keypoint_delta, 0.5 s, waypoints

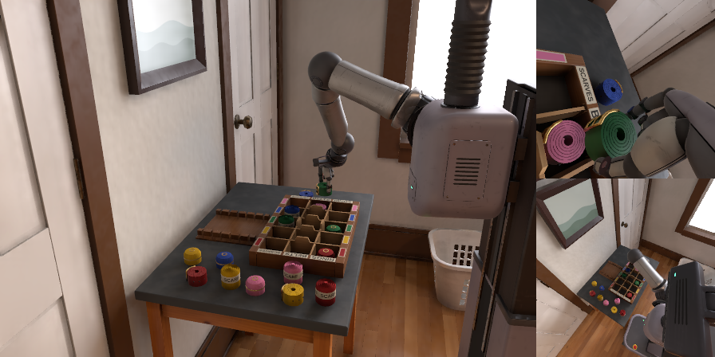R 177 574 1408, 0 100 0, -26 -1 97, 33, tips 12 8 105, 12 70 105, 5 38 53, -8 35 48. Base. Camera 679, -1 36 93, 100 2 0

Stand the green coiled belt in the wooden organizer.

R446506365503500518495500482t501519498i502482498m500500500r500501499 B500500500
